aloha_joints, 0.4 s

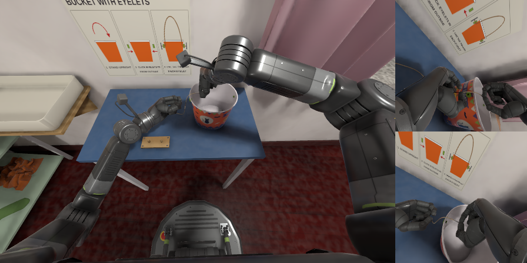R joints 94 30 -76 109 53 -82 80, 544 -26 146, 3 21 -98, 100 2 3, 0, tips 17 39 107, 19 52 108, 7 44 67, -10 41 60, -22 40 54. L joints 25 25 -21 112 58 -35 84, 539 42 113, 16 -98 8, -94 -13 32, 0, tips 17 -36 106, 18 -59 108, 6 -43 74, -10 -40 66, -22 -39 59. Torso joints 174. Base. Head -2 47. Camera 159 -2 490, 54 -2 -84, -3 -100 1
[0.433, 0.428, -0.370, 1.958, 1.006, -0.611, 1.458, 0.00, 0.017, -0.036, 0.106, 0.018, -0.059, 0.108, 0.006, -0.043, 0.074, -0.010, -0.040, 0.066, -0.022, -0.039, 0.059, 1.644, 0.524, -1.325, 1.904, 0.929, -1.431, 1.392, 0.00, 0.017, 0.039, 0.107, 0.019, 0.052, 0.108, 0.007, 0.044, 0.067, -0.010, 0.041, 0.060, -0.022, 0.040, 0.054, 0.174, 0.000, 0.000, 0.000, -0.028, 0.822]

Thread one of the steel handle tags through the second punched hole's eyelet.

[0.433, 0.428, -0.370, 1.958, 1.006, -0.611, 1.458, 0.00, 0.017, -0.036, 0.106, 0.018, -0.059, 0.108, 0.006, -0.044, 0.074, -0.010, -0.040, 0.066, -0.021, -0.039, 0.059, 1.593, 0.518, -1.352, 1.909, 0.867, -1.405, 1.415, 0.00, 0.017, 0.042, 0.106, 0.019, 0.050, 0.106, 0.007, 0.044, 0.067, -0.010, 0.042, 0.059, -0.021, 0.041, 0.054, 0.173, 0.000, 0.000, 0.000, -0.027, 0.820]
